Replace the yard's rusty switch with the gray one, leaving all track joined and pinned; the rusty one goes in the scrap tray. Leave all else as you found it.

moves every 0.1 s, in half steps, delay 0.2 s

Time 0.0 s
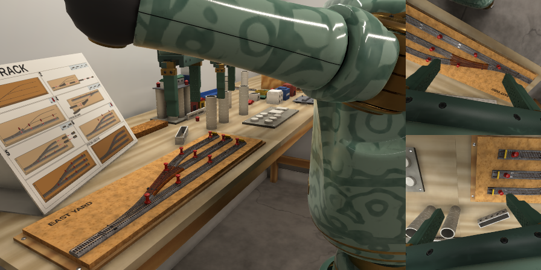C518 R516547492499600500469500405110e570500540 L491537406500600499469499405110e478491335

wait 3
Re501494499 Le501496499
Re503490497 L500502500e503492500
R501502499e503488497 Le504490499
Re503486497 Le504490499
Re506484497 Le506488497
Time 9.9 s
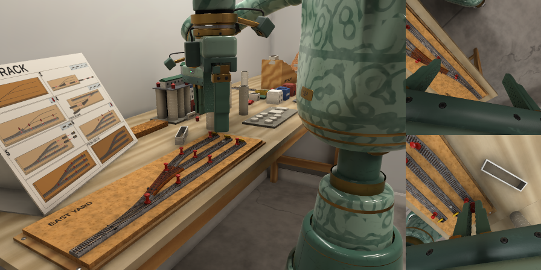C518 R495558480499600499448500586009e525496547 L504536380500600499511499401110e538468317

R418500556500564500500
R417500554501562501500
R420502551501560501500
R424504550501558501500
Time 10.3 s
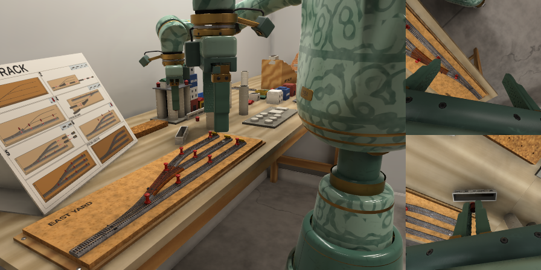C518 R476558493500600499496501600009e525496547 L504536380500600499511499401110e538468317

R431510546501552501500
R439514540501544501500
R455522528501532501500
R472526517501520501500
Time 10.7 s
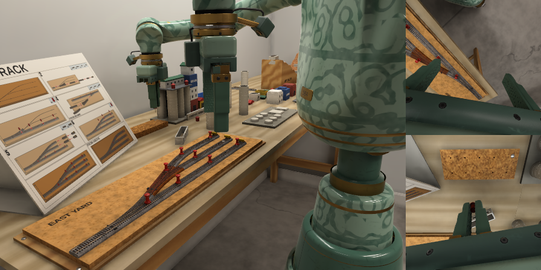C518 R460559505500600500539500592009e521497543 L504536380500600499511499401110e538468317

R488518508501510501500
hold
hold
hold
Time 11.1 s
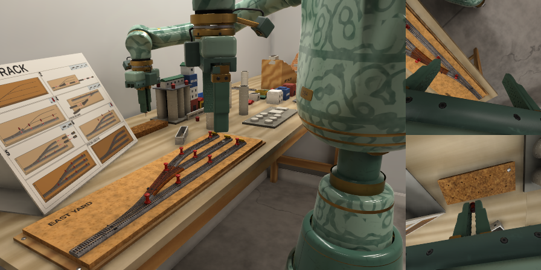C518 R453564510500600500555500584009e519498539 L504536380500600499511499401110e538468317

hold
hold
R494508508
R485518519
R483522523
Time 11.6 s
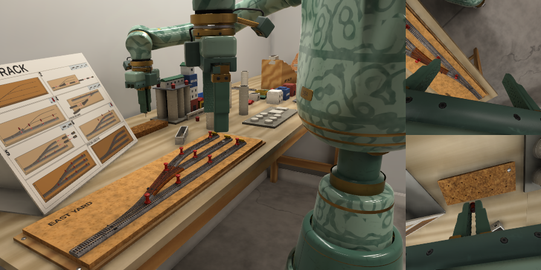C518 R453564510500600500555500584009e519499539 L504536380500600499511499401110e538468317

R485520525
R485518522501498501500
R486516518
R494508511
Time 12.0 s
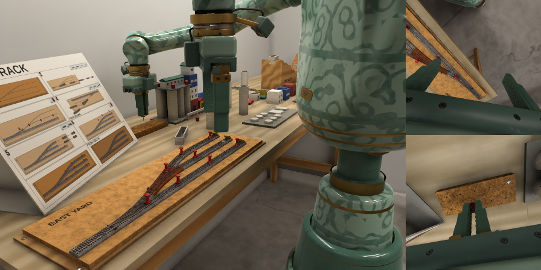C518 R449568514500600500555500584009e518500536 L504536380500600499511499401110e538468317

hold
hold
hold
hold
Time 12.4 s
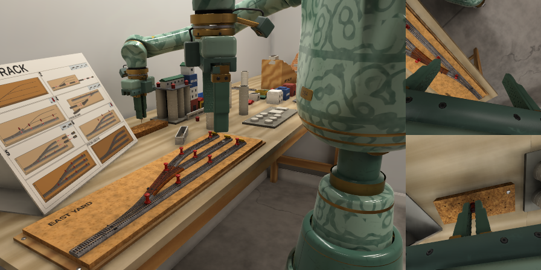C518 R448570517499600501554500584009e517500534 L504536380500600499511499401110e538468317

R500500500
R503504500
R504506499
R503508500
R501508499
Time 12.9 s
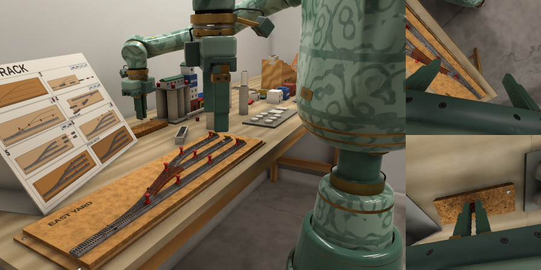C518 R448571517499600501554500584009e517500534 L504536380500600499511499401110e538468317

R501510499
R501510501
R501508501
R500508500
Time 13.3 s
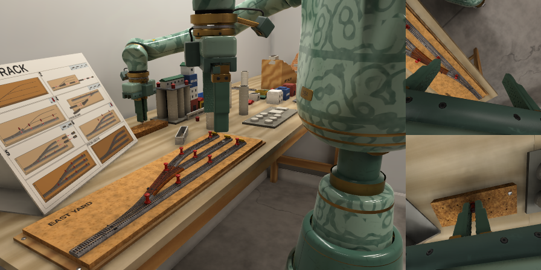C518 R448573517499600501554500584009e517501534 L504536380500600499511499401110e538468317

R500508500
R501508499
R501504499
hold
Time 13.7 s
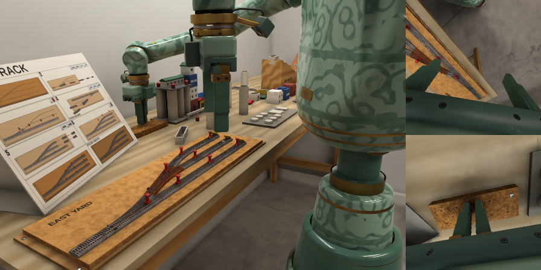C518 R448575517499600501554500584009e517502533 L504536380500600499511499401110e538468317

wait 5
R501498499500500500511
hold
hold
hold
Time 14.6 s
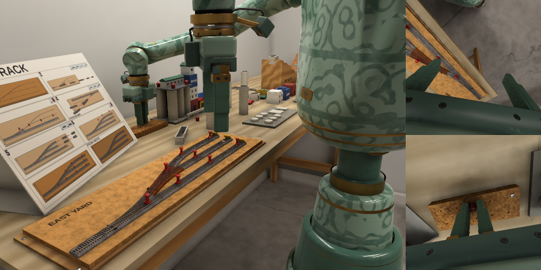C518 R448576517499600501554500584020e517502532 L504536380500600499511499401110e538468317

R503486500
R503462500
R513446491500488500500
R535444473500470500500
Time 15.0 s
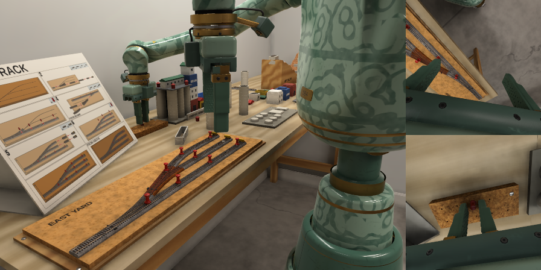C518 R448573517499600501554500584020e517502533 L504536380500600499511499401110e538468317

R558456460500456500500
R570472452500446500500
R577486448500438500500e525498531
R582494444500436497500
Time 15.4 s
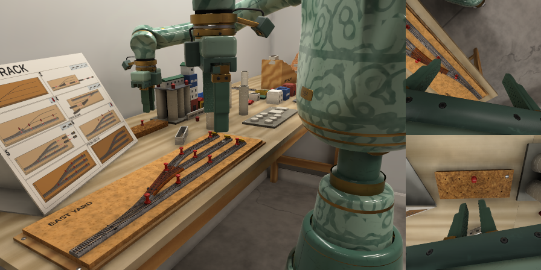C518 R457563510498600501531500595020e521497542 L504536380500600499511499401110e538468317

R581498443500436497500
R582500442499434499500
R583502443499434499500
R581502443499434499500
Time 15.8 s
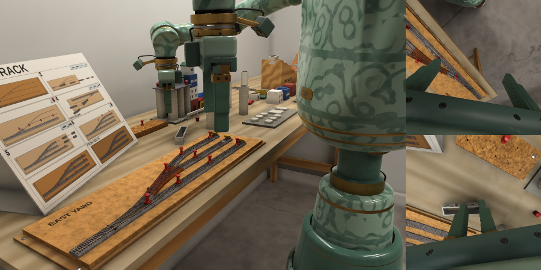C518 R474561498498600501483499599020e526496547 L504536380500600499511499401110e538468317

R578504446499436499500
R575506448499440499500
R567510452500446500500
R559516457500454500500
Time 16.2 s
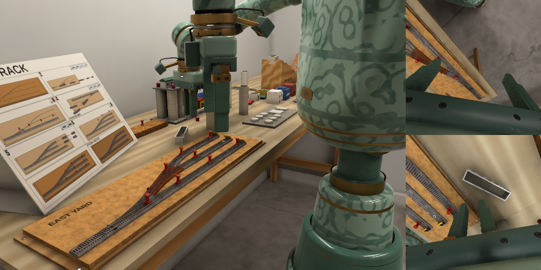C518 R491562485499600500439499579020e527496548 L504536380500600499511499401110e538468317

R544524468499466499500
R526530481500478497500
R512524492
R503512497500498500500
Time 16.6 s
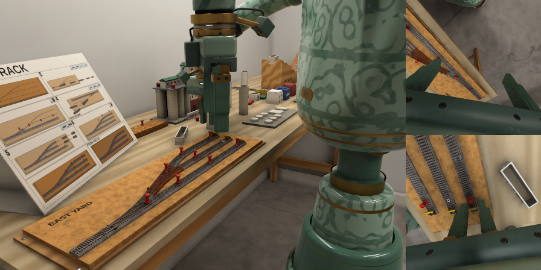C518 R503567477499600500417499556020e525499546 L504536380500600499511499401110e538468317

hold
hold
hold
R501512501
R501524501
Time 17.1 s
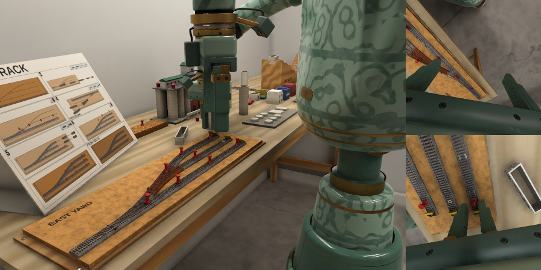C518 R503569476499600500416499554020e525501544 L504536380500600499511499401110e538468317

R500524500
R500518500
R503510500
R501504501500500500480
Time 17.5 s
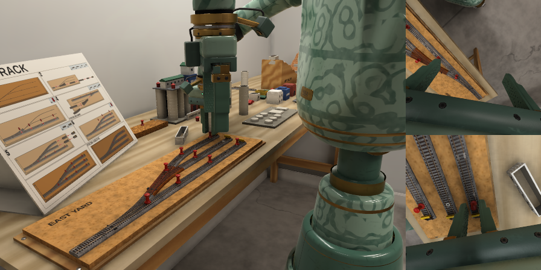C518 R503573476499600500416499554020e526502544 L504536380500600499511499401110e538468317

R500500500
hold
hold
R500498500
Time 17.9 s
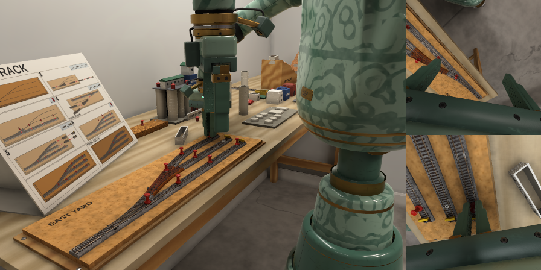C518 R503575476499600500416499554009e526503543 L504536380500600499511499401110e538468317

R500488500
R500474500
R500454500
R494438503500504503500
R474442516500520500500
R449448530501538499500
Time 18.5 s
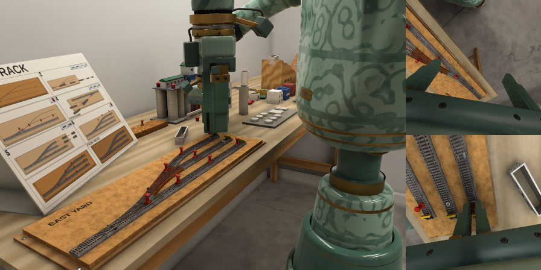C518 R503570476499600500416499554009e525501544 L504536380500600499511499401110e538468317

R429462541500554500500
R419478547500562500500
R414490548500566500500
R410498550501568501500
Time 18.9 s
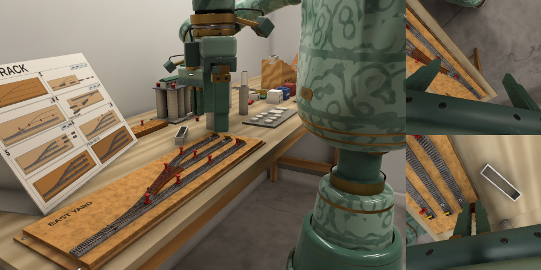C518 R493559482499600500434499575009e525495547 L504536380500600499511499401110e538468317

R408500551501568501500
R408500551501570501500
R410502550501568501500
R413504550501566501500
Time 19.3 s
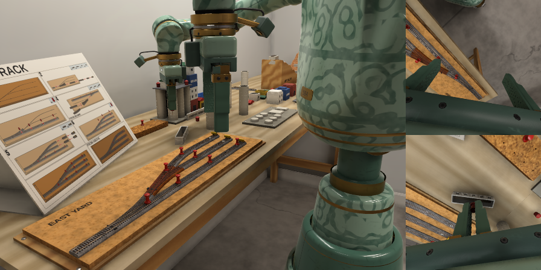C518 R473558494500600500480500598009e523495546 L504536380500600499511499401110e538468317

R419512544501560501500
R427520539501554501500
R442532531501544501500
R456542523503532503500
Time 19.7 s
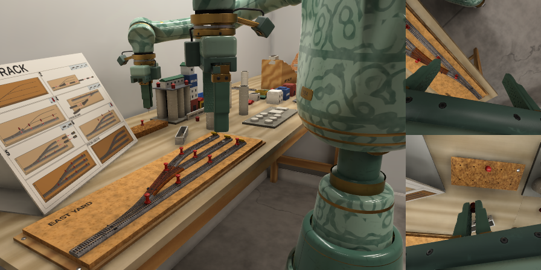C518 R454559505500600500530500596009e518496539 L504536380500600499511499401110e538468317

R475544514503518503500
R490540507501508501500
R499524501
hold
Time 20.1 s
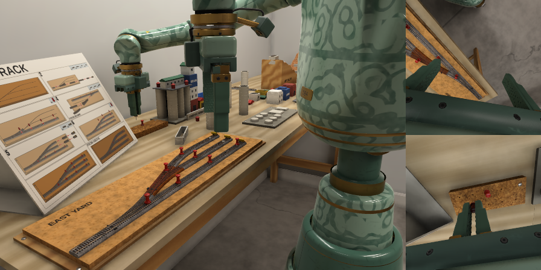C518 R444567510500600501553499585009e513498529 L504536380500600499511499401110e538468317

hold
hold
R500502500
R500504500
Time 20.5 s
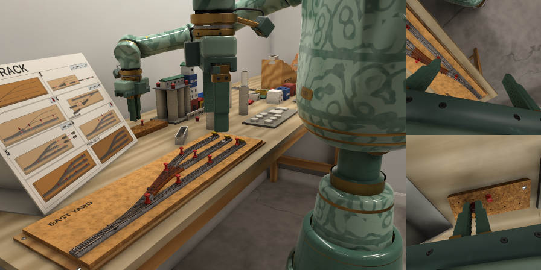C518 R444570511499600501554499584009e513500528 L504536380500600499511499401110e538468317

R501506499
R501508499
R500510500
R500510500
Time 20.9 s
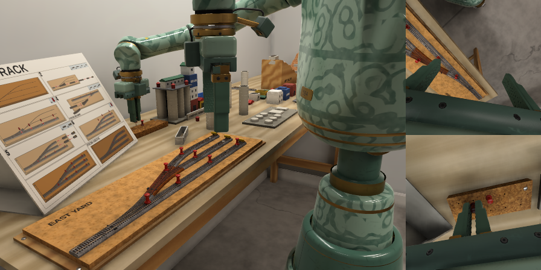C518 R444571511499600501554499584009e513500527 L504536380500600499511499401110e538468317

R500508500
R503508500
R503510500
R500510500
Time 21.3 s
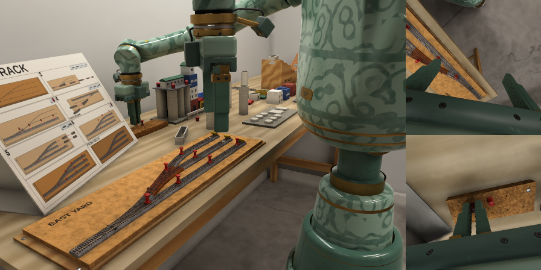C518 R444573511500600501554499584009e513501526 L504536380500600499511499401110e538468317

R500508500
R501504499
hold
hold
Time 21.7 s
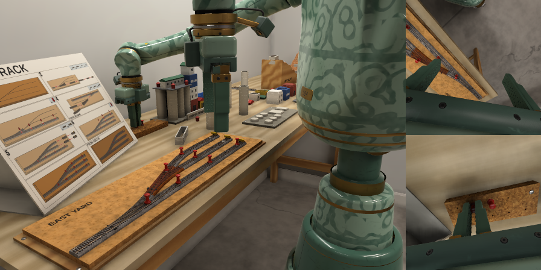C518 R444575511500600501554499584009e513502524 L504536380500600499511499401110e538468317

R501500501500500500512
hold
hold
hold
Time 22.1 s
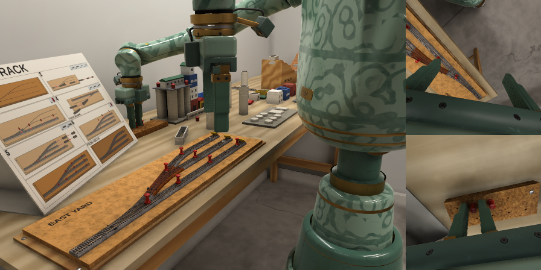C518 R444576511499600501554499584021e513502525 L504536380500600499511499401110e538468317

R501484499
R504456496501498501500
R518440484500488500500
R543440467500474500500
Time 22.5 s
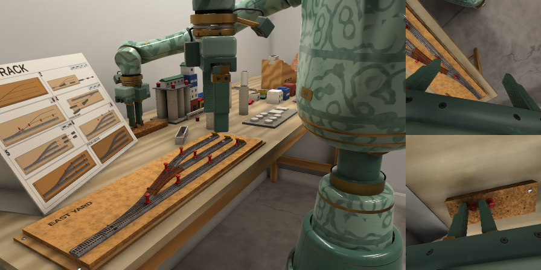C518 R444573510499600501554499584021e513501525 L504536380500600499511499401110e538468317

R563454451500462500500
R576474441499454499500
R582488436499448499500
R583496430499446499500
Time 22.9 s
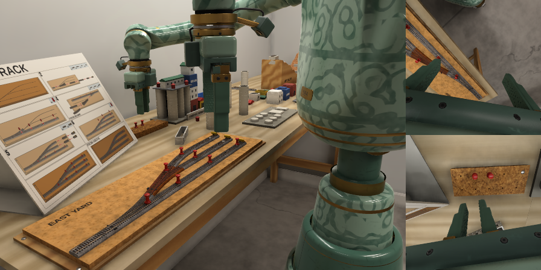C518 R454562502498600502534499594021e517498536 L504536380500600499511499401110e538468317

R581500426499444499500
R574502421499444499500
R568502414500444497500
R562500408500442497500
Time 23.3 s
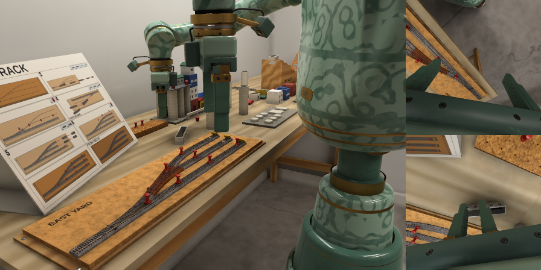C518 R471561486498600501493499600021e520498540 L504536380500600499511499401110e538468317

R554498405499444499500
R546498402499446499500
R540502404499448499500
R534504407499450499500
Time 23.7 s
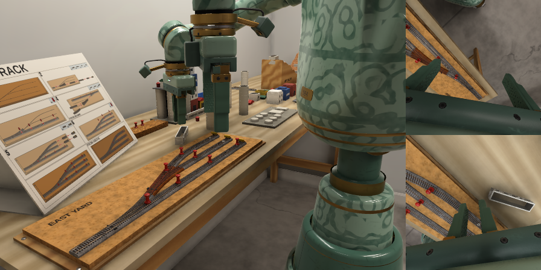C518 R484562466499600500452499588021e515499533 L504536380500600499511499401110e538468317

R531508415499454499500
R527514426499460501500
R521524443499470501500
R513532464500482500500
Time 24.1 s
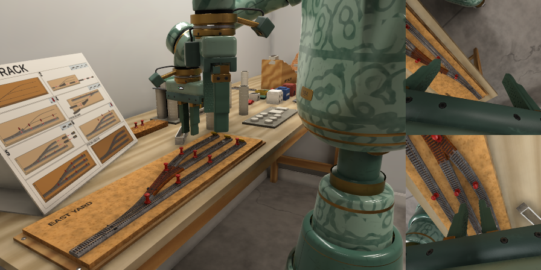C518 R491563446499600500423499564021e509500518 L504536380500600499511499401110e538468317

R508528485499492499500
hold
hold
hold
